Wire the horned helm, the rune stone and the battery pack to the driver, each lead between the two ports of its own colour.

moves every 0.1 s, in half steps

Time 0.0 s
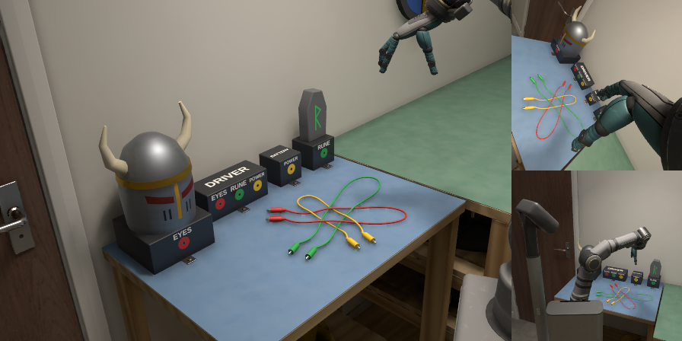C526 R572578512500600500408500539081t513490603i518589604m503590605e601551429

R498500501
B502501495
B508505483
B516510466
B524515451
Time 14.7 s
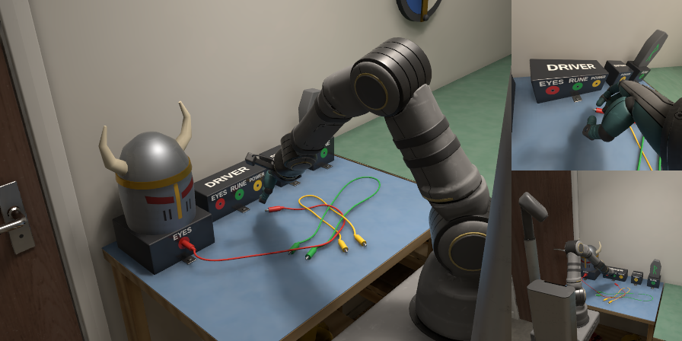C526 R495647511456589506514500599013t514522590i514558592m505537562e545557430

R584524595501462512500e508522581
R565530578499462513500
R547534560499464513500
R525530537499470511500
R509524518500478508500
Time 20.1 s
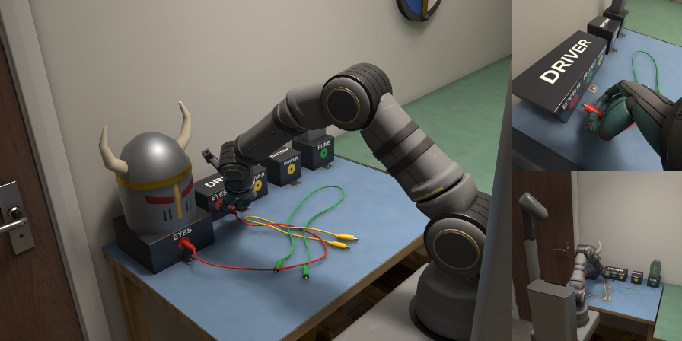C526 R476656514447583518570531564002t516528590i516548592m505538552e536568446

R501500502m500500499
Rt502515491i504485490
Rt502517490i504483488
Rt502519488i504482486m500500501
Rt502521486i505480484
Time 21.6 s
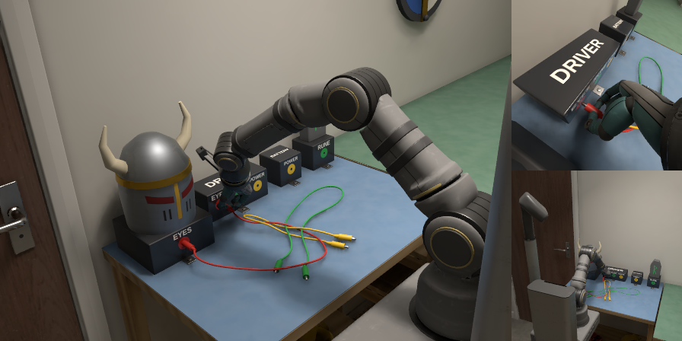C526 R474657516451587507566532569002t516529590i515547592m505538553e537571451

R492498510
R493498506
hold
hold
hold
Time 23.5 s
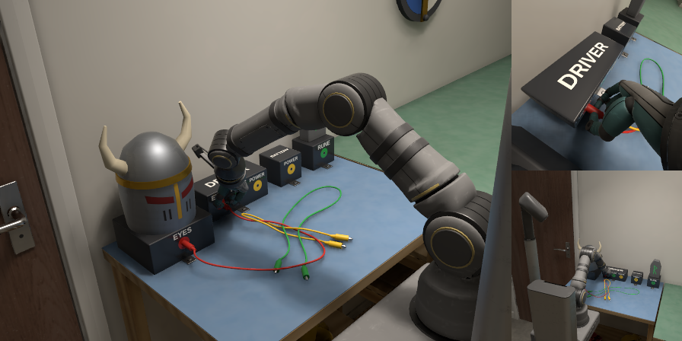C526 R472656518451587508567531568003t514528590i515550593m505538553e535574453

R513486494t500497500i499502500
R521470494500496500500t500494500i499506499m500500501
R525464493504478499500t500493501i499508499m500499505
R526468489505454496500t500496500i499506499
R528472482509436495500t500499500i500502500m500500505
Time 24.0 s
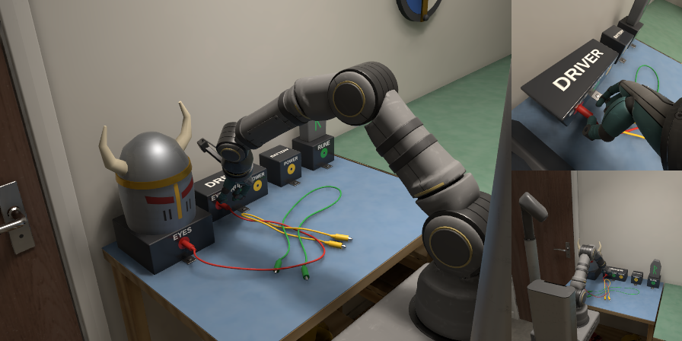C526 R475652517451587506562530573013t514522590i514556592m505537555e540568450

R531472477509426495500m500500505
R535476468512422497500
R539478462512422497500m500499503
R543482453512422499500
R545486446510422499500
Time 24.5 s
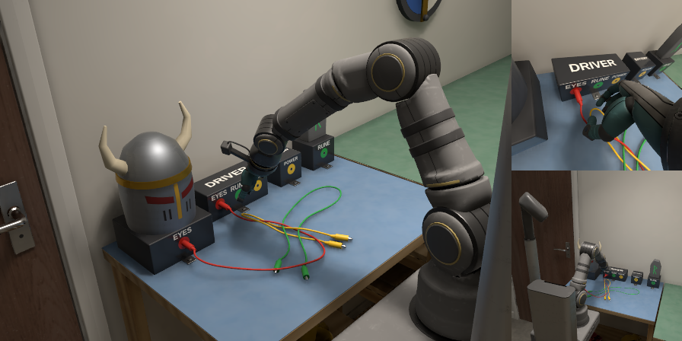C526 R484646508457589484507521598013t514522590i514557592m505536562e555558447

R546494440511420501500
R546498433511420503500e608496522
R547504429510420506500
R546504427508420506500
R542508426507420509500
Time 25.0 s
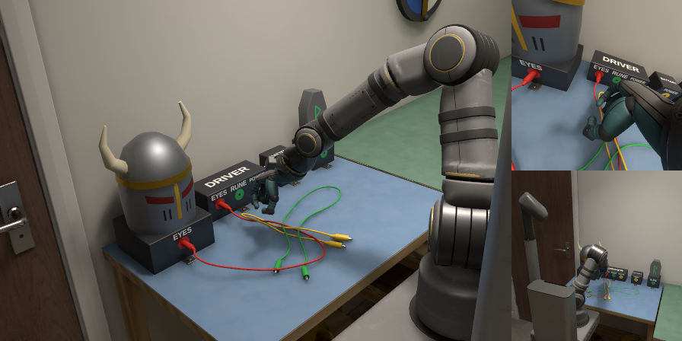C526 R495646493471591470449512585012t514522590i514557592m505536562e578558451

R536512428507420511500
R531518433505422511500
R525524441505426511500
R518526453503434510500
R509528466502444508500
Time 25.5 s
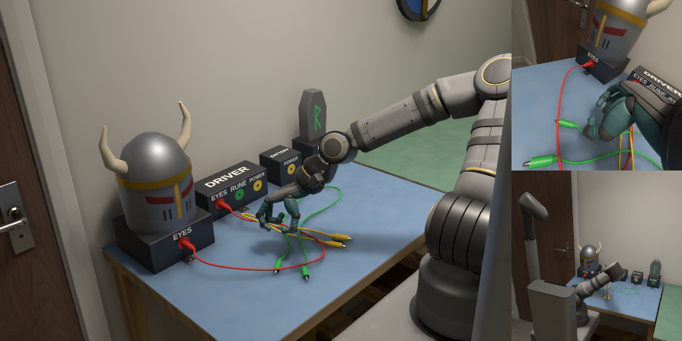C526 R502651478484591462410502543012t514522590i514557592m505536562e601576463

R502522479500458506500
R501518487499470504500
hold
R499504498500494500500
hold
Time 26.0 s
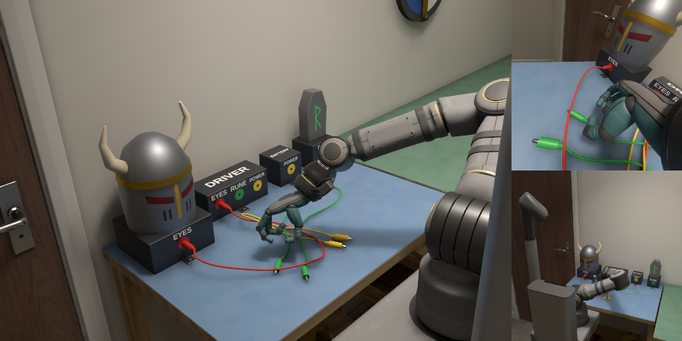C526 R503654475490591459403499522012t514522590i514557592m505536562e604586469

hold
hold
R500500500500498500500
hold
hold
hold
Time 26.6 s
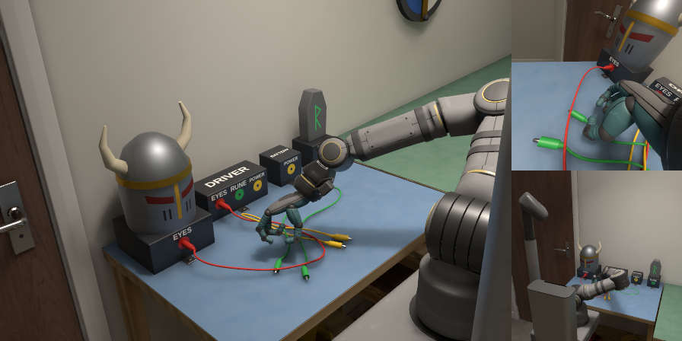C526 R503654475490591459402499521012t514522590i514557592m505536562e604587469

R498512494500504500500
R497526488
R497540480499504498500
R494544479499504498500
R495540481
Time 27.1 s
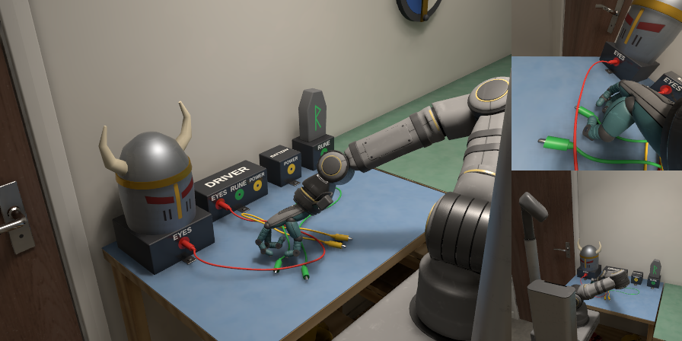C526 R502661471490591459403500524012t514522590i514557592m505536562e602586470

R496530485
R498518492
hold
hold
R500500500
hold
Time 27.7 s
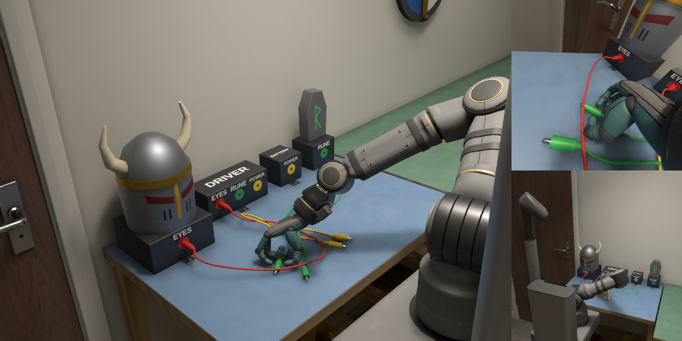C526 R502665470490591459403500525012t514522590i514557592m505536562e600586471

hold
hold
R499500498t501505500i501495500
hold
Ri500495500
Rt500502500i500495500
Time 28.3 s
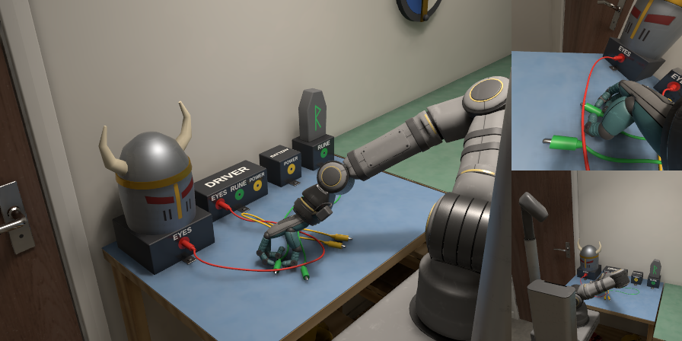C526 R502665470490591459403500525005t515526590i515552592m505536562e600586471

Ri500495500
Rt500501500i501495500
Rt500502500i500499499
Rt500503498i501495497
Rt501512493i502487491m500500498
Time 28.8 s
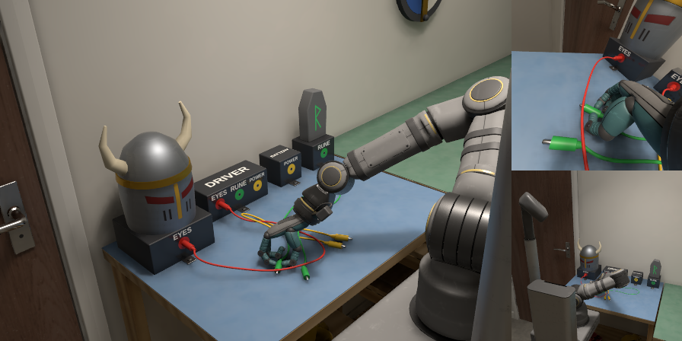C526 R502665470490591459403500525002t515527590i516548591m505536562e600586471

Rt503520488i505481486m500500497
Rt503521486i504480484
Rt503521487i503480485m500500497
R498488501500502500500t502517491i503483489
R499474502500504500500t501513494i502486492m500500497
